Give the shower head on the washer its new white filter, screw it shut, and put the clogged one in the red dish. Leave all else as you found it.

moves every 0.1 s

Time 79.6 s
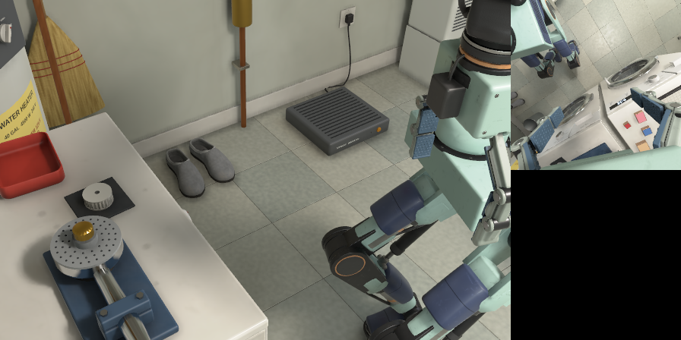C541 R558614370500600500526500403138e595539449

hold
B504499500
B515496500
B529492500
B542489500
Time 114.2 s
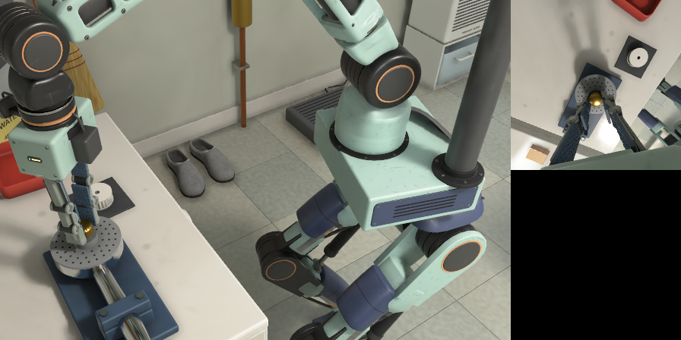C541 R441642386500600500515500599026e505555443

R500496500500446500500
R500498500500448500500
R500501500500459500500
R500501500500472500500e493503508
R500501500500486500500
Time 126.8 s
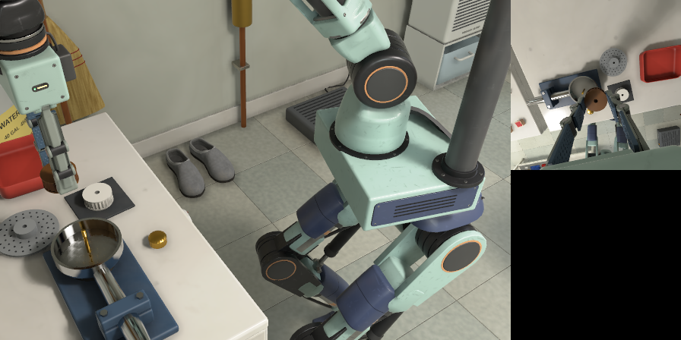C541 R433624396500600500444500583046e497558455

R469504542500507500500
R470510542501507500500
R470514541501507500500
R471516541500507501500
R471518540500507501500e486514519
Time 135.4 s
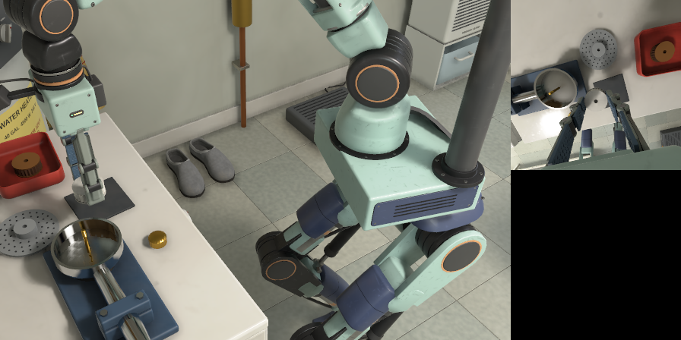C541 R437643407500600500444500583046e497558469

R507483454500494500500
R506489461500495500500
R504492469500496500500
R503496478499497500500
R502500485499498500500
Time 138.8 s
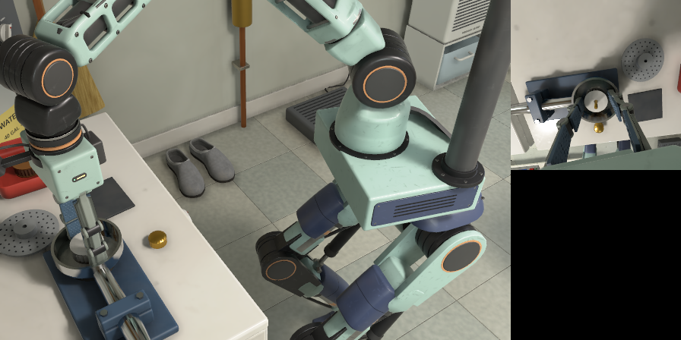C541 R441652386500600500435500576056e490565457

R500482500
R500475500
R499474501
R492479504500501500500
R483487509500503500500
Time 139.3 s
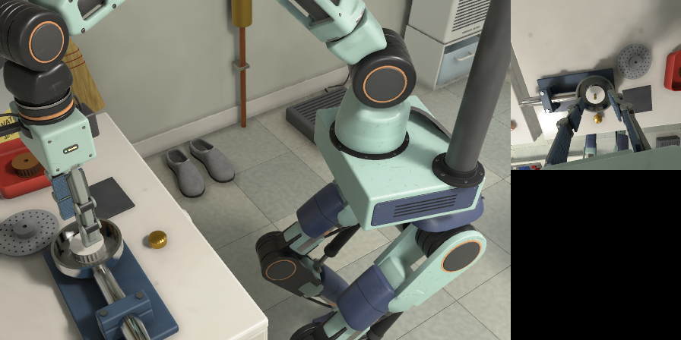C541 R439640386499600500436500577056e492563457

R471499517501504499500
R463509522501505499500
R459516523500505500500
R460519523500505501500
R465519519500505501500
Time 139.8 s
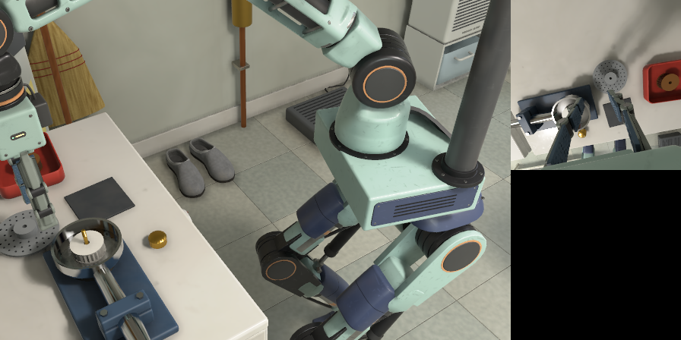C541 R420644397500600500443500582056e484571457

R472517515500504501500
R481514511500503501500
R488510507500502501500
R494508503
R498505501
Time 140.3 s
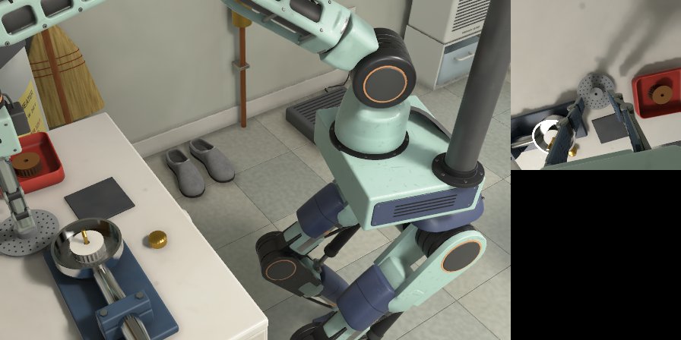C541 R411651402500600500447500585056e479578457

R500503500
hold
hold
R500506500
R500512500
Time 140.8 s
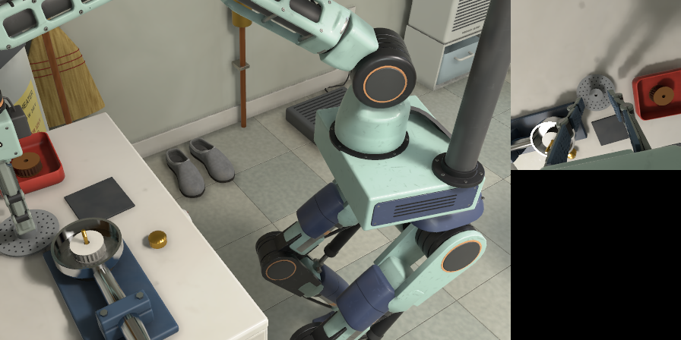C541 R411653402500600500447500585056e479578457

R500515500
R500514500
R500511500
R500508500e497505503
R500504500
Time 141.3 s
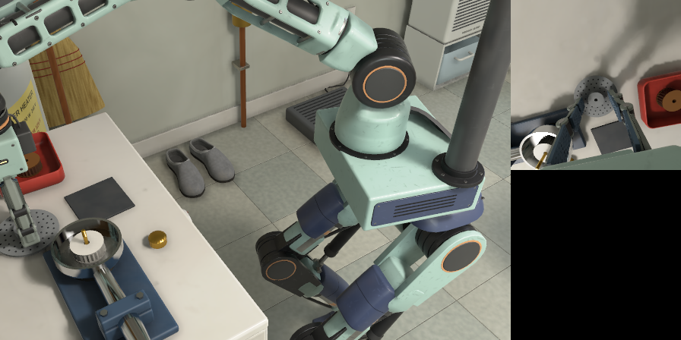C541 R410659402500600500447500585056e478580458

hold
hold
R500500500500500500460
R500500500500500500460
R500500500500500500460
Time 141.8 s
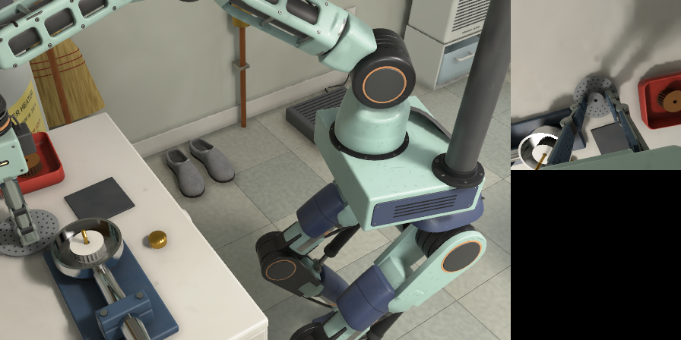C541 R410660402500600500447500585038e477581458

R500500500500500500460
R500500500500500500467
hold
hold
hold
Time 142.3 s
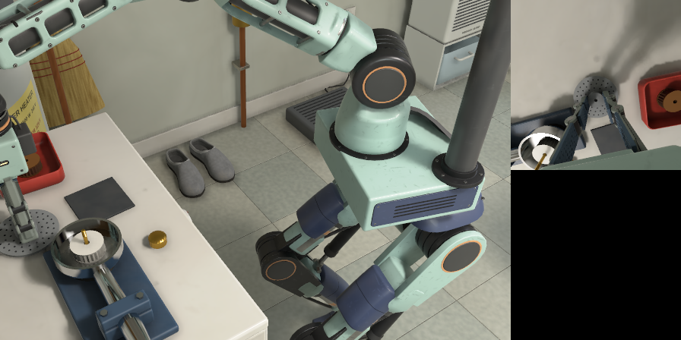C541 R410660402500600500447500585032e477581458

hold
hold
R500491500
R502480499500499500500
R510468494500498500500
R518462489500496500500
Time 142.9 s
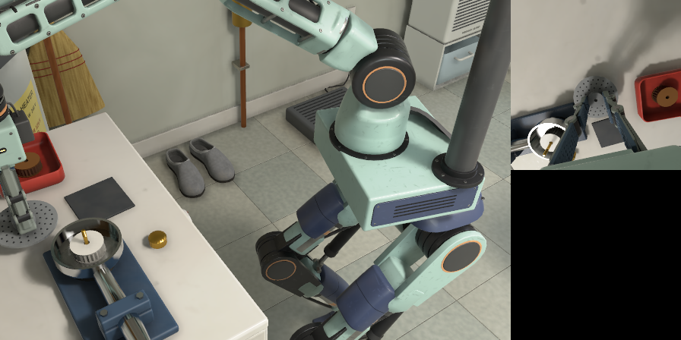C541 R412652401500600500446500584032e480577458

R527462484500495500500
R534467481500496499500
R539473479500496499500
R540479478500495499500
R537487479500496499500
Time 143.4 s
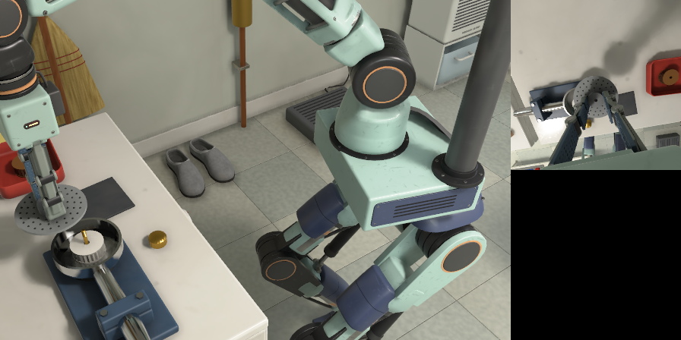C541 R431636391499600500439500579032e490565457

R530496483500497499500
R521503488500498499500
R512506494500498500500
R505507497
R501505499
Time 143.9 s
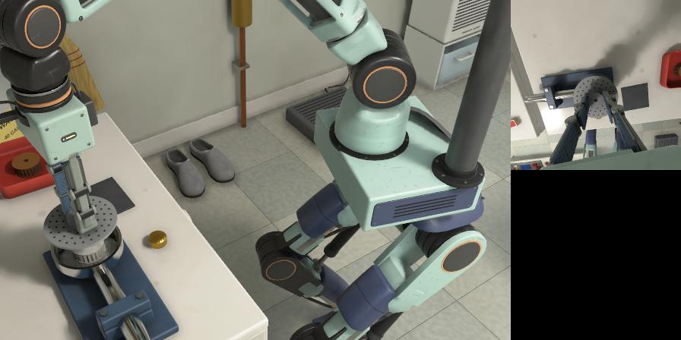C541 R441637386500600500436500576032e493562456

hold
hold
hold
R499501501
R499503501
R500505501
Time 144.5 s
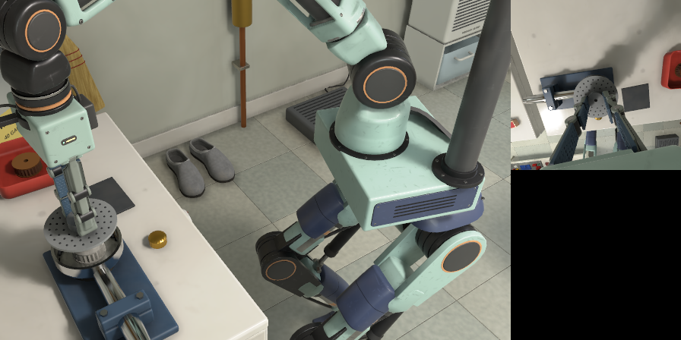C541 R441638386500600500436500576032e493562456

R500506500
R500507500
R500509500
R500513500
R500516500
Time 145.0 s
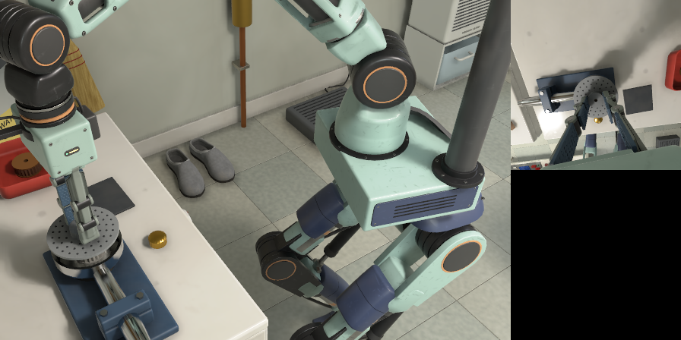C541 R441643386500600500436500577032e492563456

R500515500
R500509500
hold
R500504500
hold
hold
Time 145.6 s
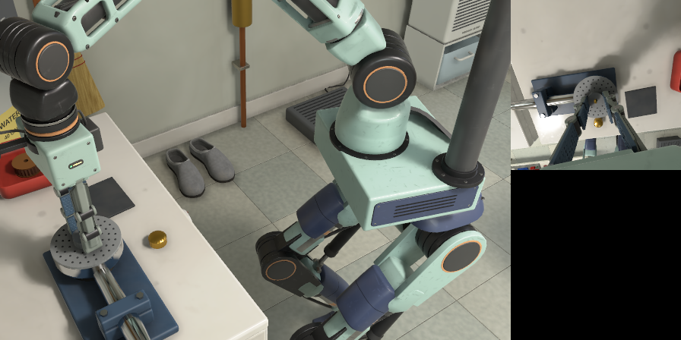C541 R441647386500600500436500576032e491564456

R500502500
R500501500500500500518
hold
hold
R500499500
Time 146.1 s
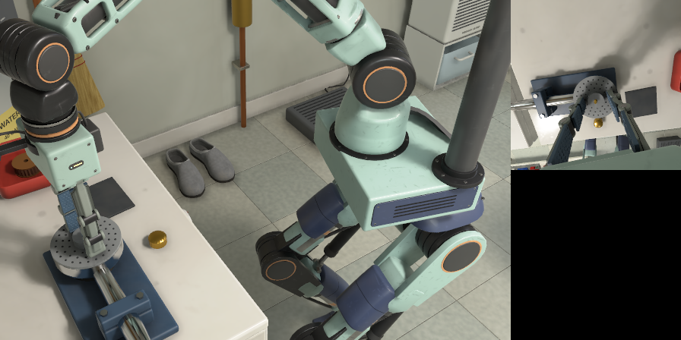C541 R441647386500600500436500576050e491564456

hold
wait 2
R500491500
R500483500
R504478502
R508480504
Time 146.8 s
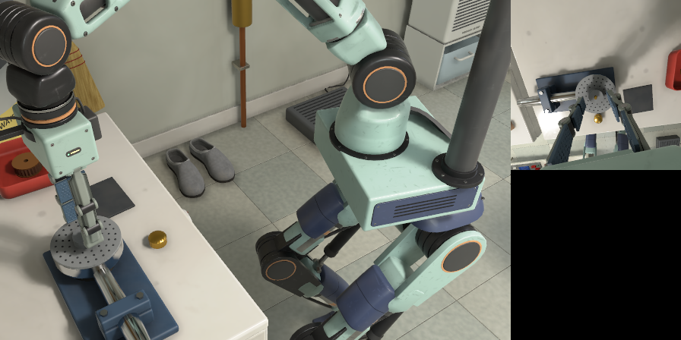C541 R441641386500600500436500576050e493562457

R518491511
R528506516e517484520
R534518519e519484521
R534524519500500499500e521485517
R530525516e518488512
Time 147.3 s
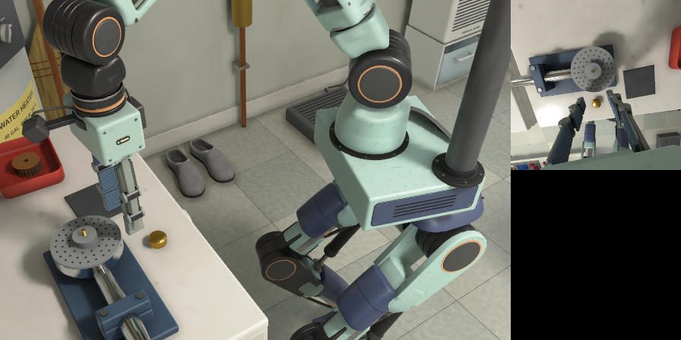C541 R455645394500600500436500576050e503554465

R523522513
R515517509
R510512505
R505509502
R501506500
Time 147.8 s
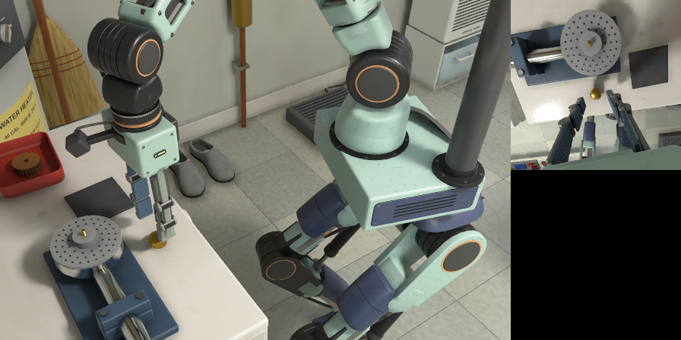C541 R463654399500600500436500577050e507551468

R500503500
hold
hold
R500506500
R499512499
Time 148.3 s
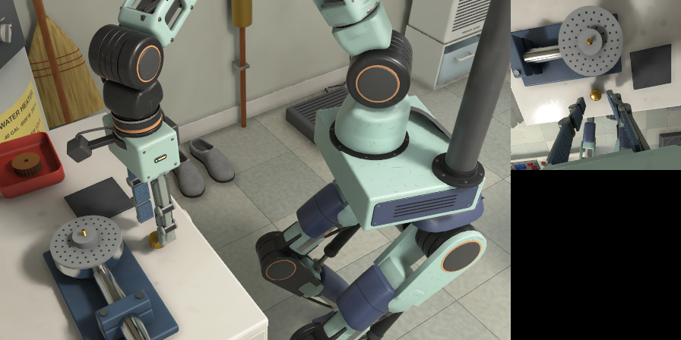C541 R463656399500600500436500576050e506552467

R499515499
R499514500
R500511500
R500508500
R500504500
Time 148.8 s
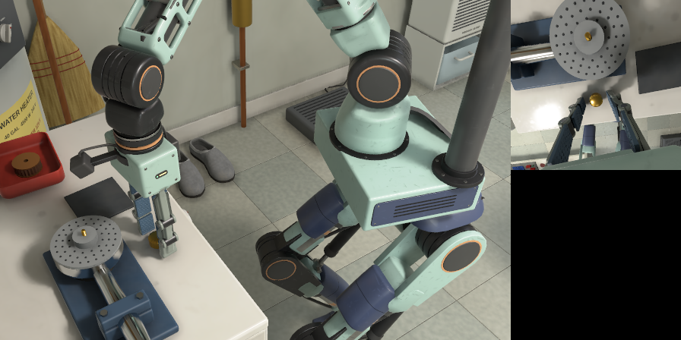C541 R463662399500600500436500576050e502554467

R500501500
hold
R500500500500500500460
R500500500500500500460
R500500500500500500460
R500500500500500500460
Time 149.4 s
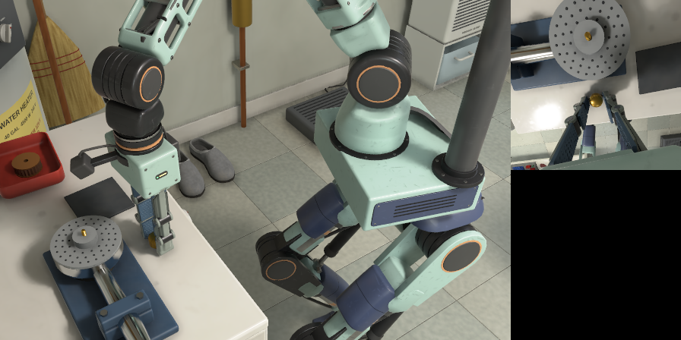C541 R463662399500600500436500576027e502554467

R500500500500500500467
hold
hold
hold
hold
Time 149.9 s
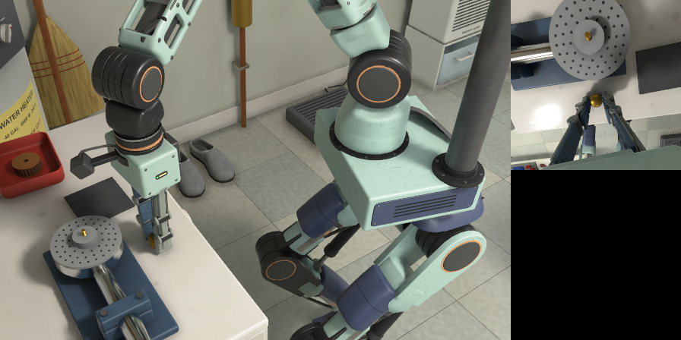C541 R463662399500600500436500576026e502554467

hold
R500490500
R498478499
R490466495
R481460490
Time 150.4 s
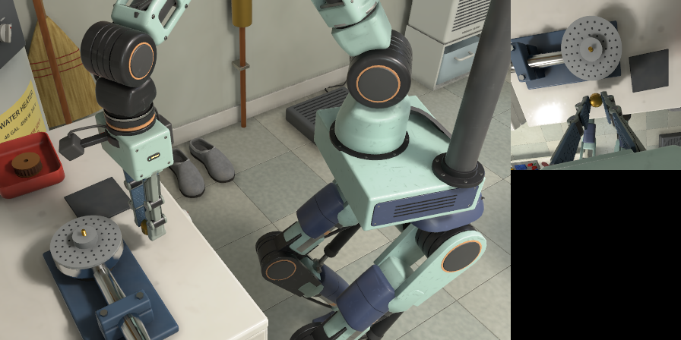C541 R460651397500600500436500576026e505552467

R471461484
R466467481
R464477480
R467486482
R475495486
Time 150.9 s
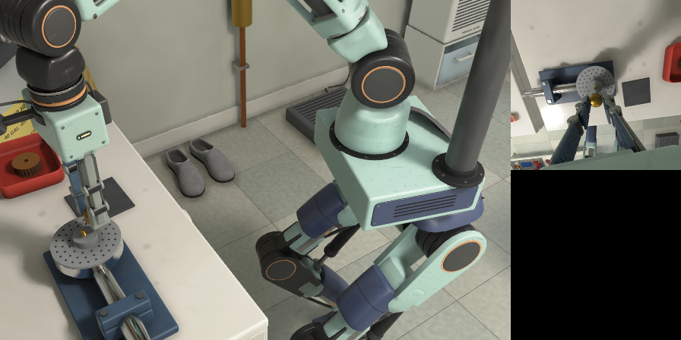C541 R443637387501600500435501576026e495560459

R484502491
R493505496
R497505499
hold
hold
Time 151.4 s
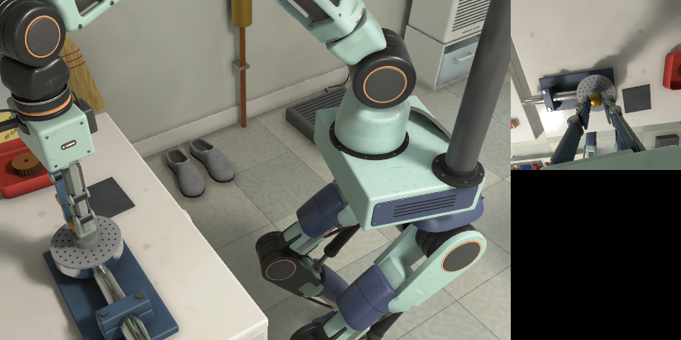C541 R440639386500600500435500576026e492563456

R500500500
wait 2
R500501500
R501502499
R501505499
R500507500
R499507500
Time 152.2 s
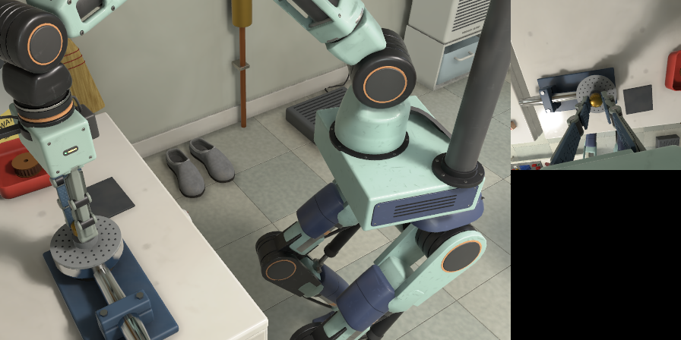C541 R440642386500600500435500576026e492563456

R500507500
hold
hold
R501502500500511500500
R501502500500524500500
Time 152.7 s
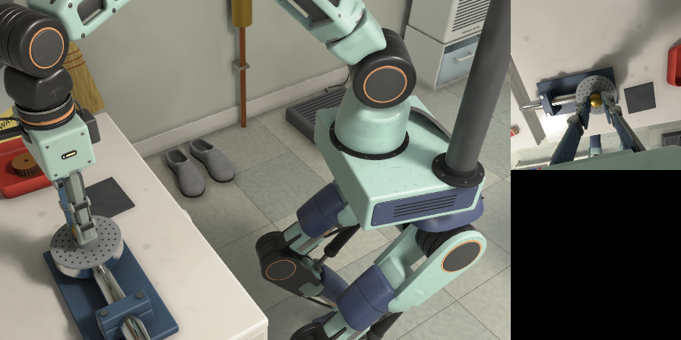C541 R440642386500600500445500583026e492563456

R501502500500538500500
R501502500501549500500
R502502500501555500500
R502502500500555499500
R502502500500555499500
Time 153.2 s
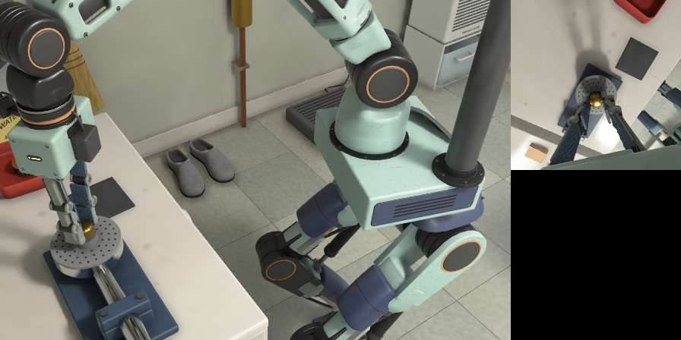C541 R440643386500600499533501594026e497559452

R501502499501556499500
R501502499501556500500
R501502499500555500500
R501502499500555500500e505498493
R501502498500556499500
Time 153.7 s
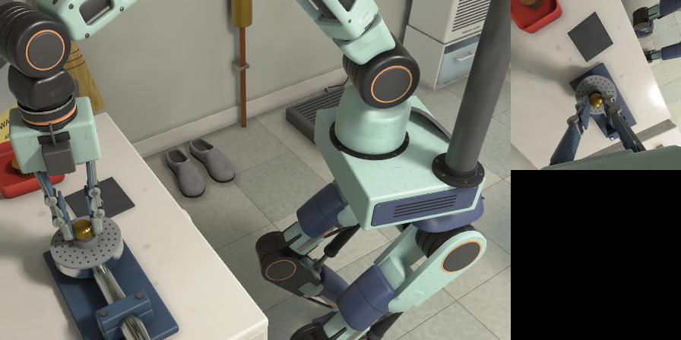C541 R441643386500600500598500521026e501557447

R501502498500556499500
R500502498500556500500
R500502498500555500500
R500502498500557500500
R500502498500556500500
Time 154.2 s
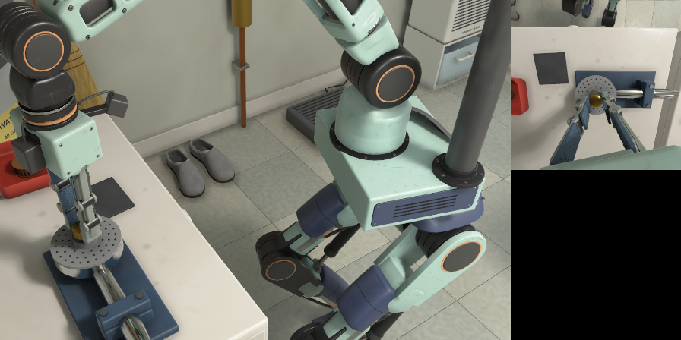C541 R441643386500600500568500427026e505555442

R499502499500556500500
R499502499500556500500
R499502499500556500500
R499502499500555500500
R499502499500555500500
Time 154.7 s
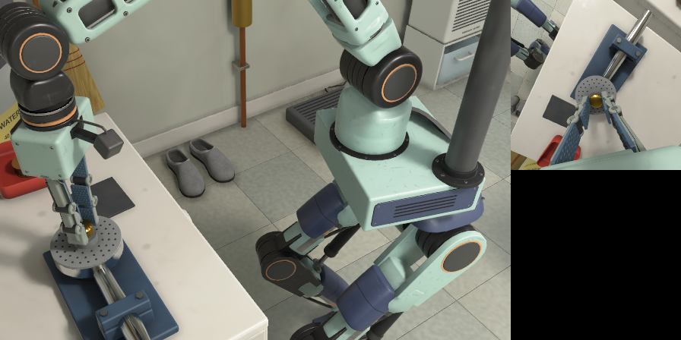C541 R441643386500600500474500404026e509554438

R499502500500556500500
R499502500500557500500
R499502500500557500500
R499502500501556500500
R500502501501556500500
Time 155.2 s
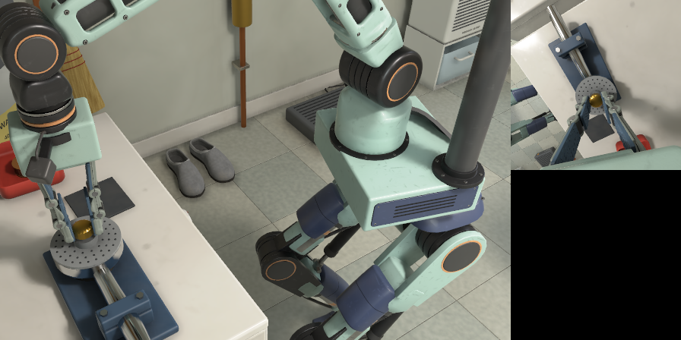C541 R441643385500600500404500473026e511554433

R500502501500557500500
R500502501500556500500
R500502501501555500500e504500493
R501502501501555500500
R501502501501554500500
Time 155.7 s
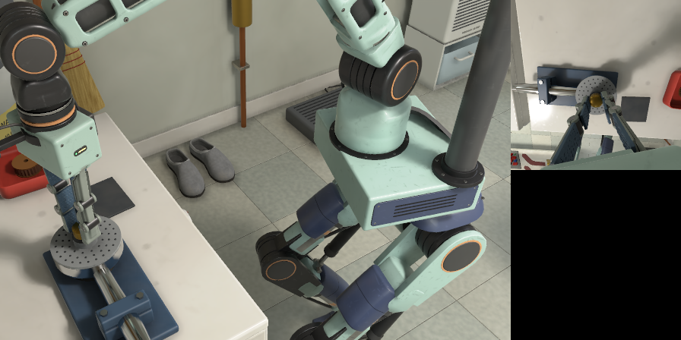C541 R441643385500600499427500568026e514554429

R501503501501541500500e513506475
R501503501501526500500e520511462
R501502500501515500500e518511466
R501502500501507500500
hold
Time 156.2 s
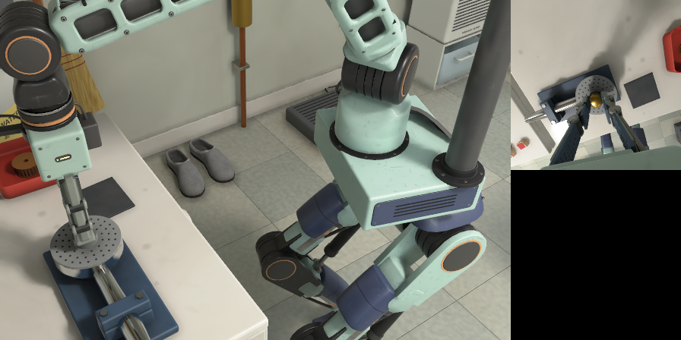C541 R440643385500600499456501590026e521558417

hold
R501502500501500500514
hold
R501501500
hold
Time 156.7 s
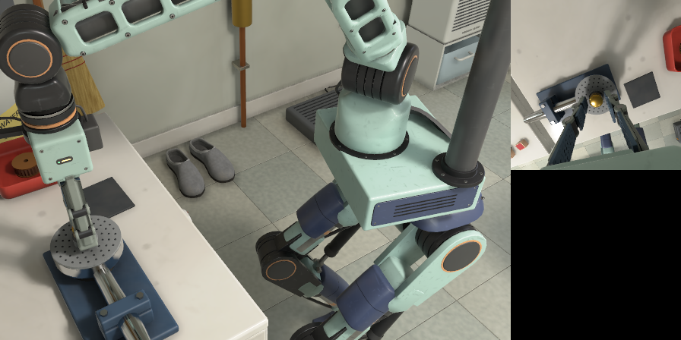C541 R441643386500600500456500590040e521558416

R500499500500494500500
R500500500500483500500
R500500500500469500500
R500500500500456500500
R499500500500449500500
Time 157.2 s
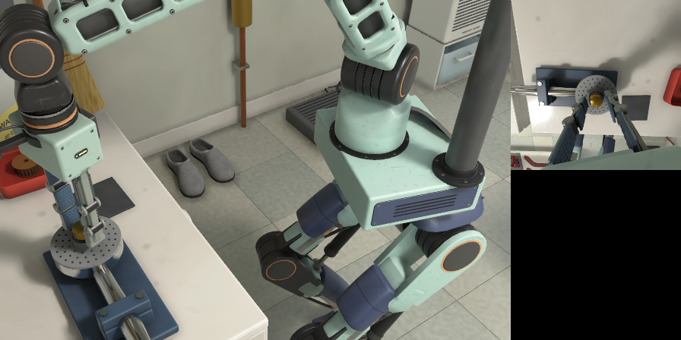C541 R441643385500600500416500555040e520557419

R500500500500445499500
R500500500500444499500
R500500500500445500500
R500499500500445500500
R500499500500446500500
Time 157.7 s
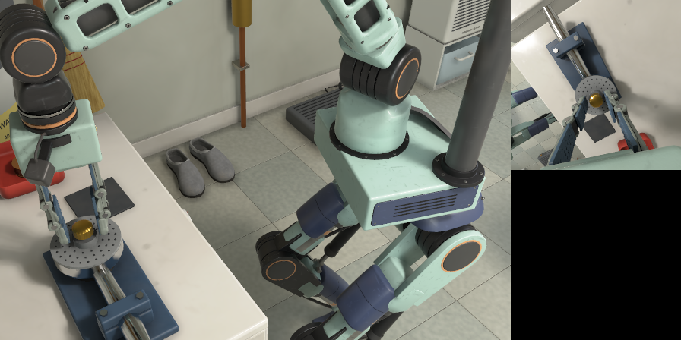C541 R441643385500600500410500456040e517555424

R500500500500445499500
R500501500500445499500
R500500500500445500500
R500500501500445500500
R500499500500445499500
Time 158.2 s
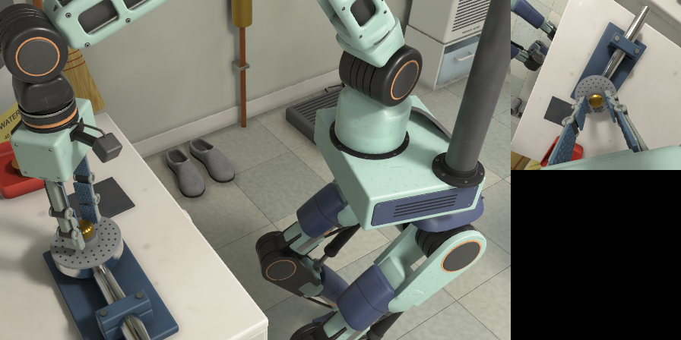C541 R441643386500600500490500400040e514554430

R500500500500444499500
R500500500500445500500
R500500500500446500500
R500500500500446499500e496501505
R500500500500445499500
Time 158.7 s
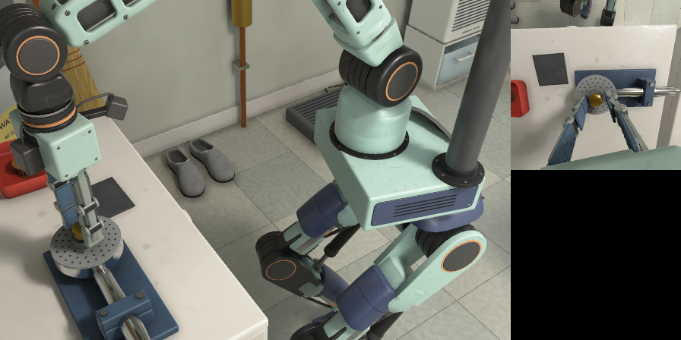C541 R441643386500600500580500440040e511554434

R500500500500445500500
R500500501500445500500
R500500500500445499500
R500500500500445499500
R500500500499446500500
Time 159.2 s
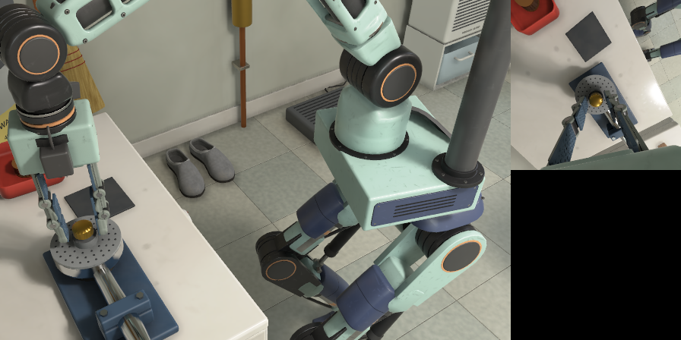C541 R441643386500600500592500538040e508555438

R500500500499445500500
R500500500500446500500
R500500500500446500500
R500500500500445500500
R500500500500445500500
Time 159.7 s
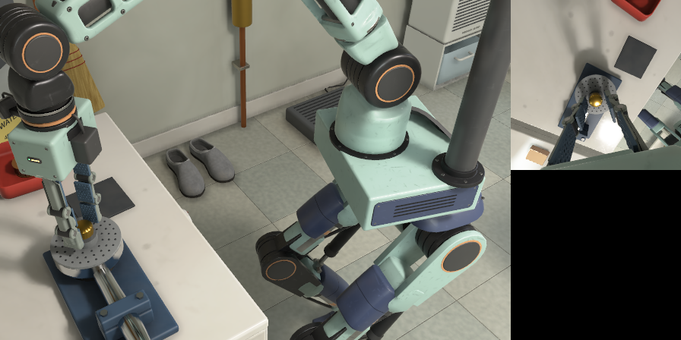C541 R441643386500600500515500599040e504555443

R500500500500445500500
R500500500499446500500
R500500500499453500500
R500500500500465500500
R500500500500479500500
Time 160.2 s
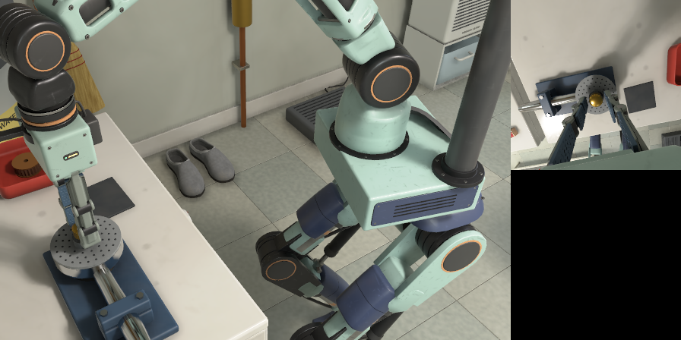C541 R441643386500600500438500578040e501556447

R500500500500492500500
hold
hold
R500500500500500500460
hold
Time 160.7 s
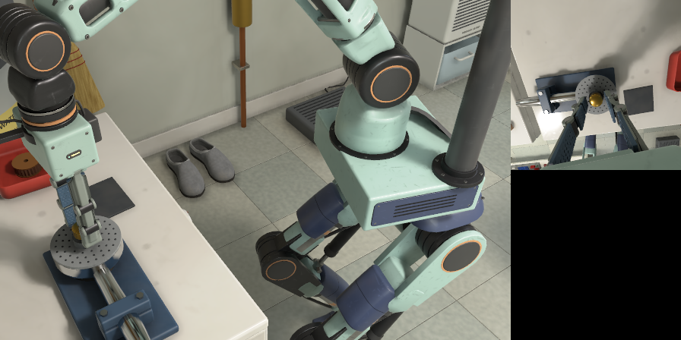C541 R441643386500600500435500576037e501557447

hold
hold
hold
hold
hold
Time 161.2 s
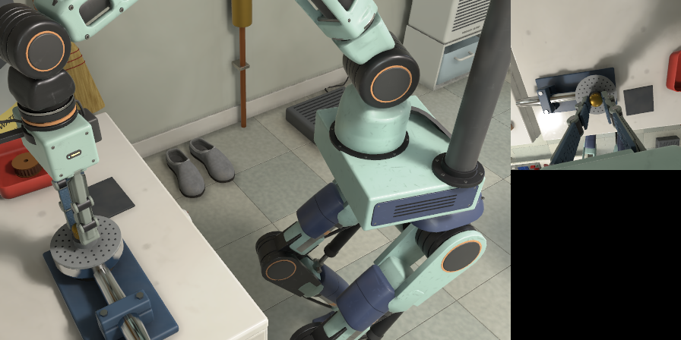C541 R441643386500600500435500576027e501557447

hold
R500500500500506500500
R500500500500517500500
R500500500500531500500
R500500500500545500500
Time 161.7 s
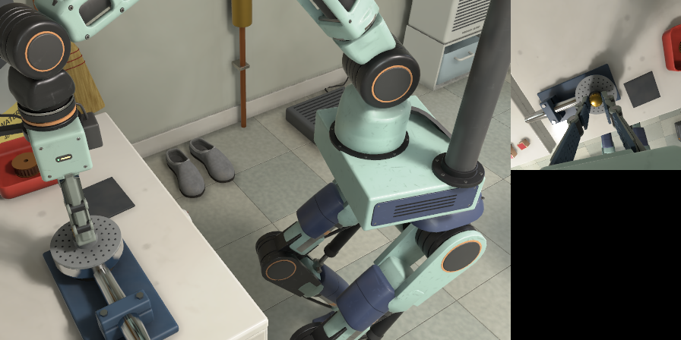C541 R441643386500600500464500593026e502556446

R500500500500552500500
R500500500500554500500
R500500500500554500500
R500500500500556500500
R500500500500556500500
